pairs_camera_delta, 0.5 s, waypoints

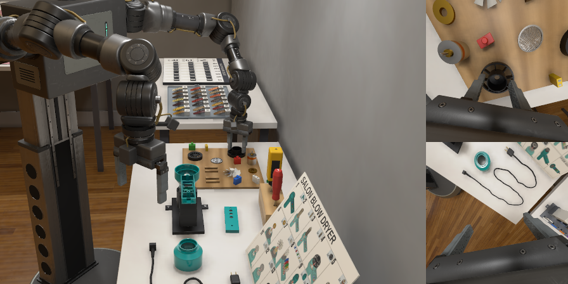R -157 101 1067, -2 91 42, 80 27 -53, 110. L 97 25 1972, -2 91 42, -89 -21 41, 51. Base. Camera 900, 2 -90 -43

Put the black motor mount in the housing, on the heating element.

R: position x=-1 y=+0 z=+0 | L: position x=+0 y=+2 z=+0 rotation rx=-0.1 ry=+0.1 rz=-0.1 grip=-5 | base forward=+0 left=+0 turn_left=+0.0
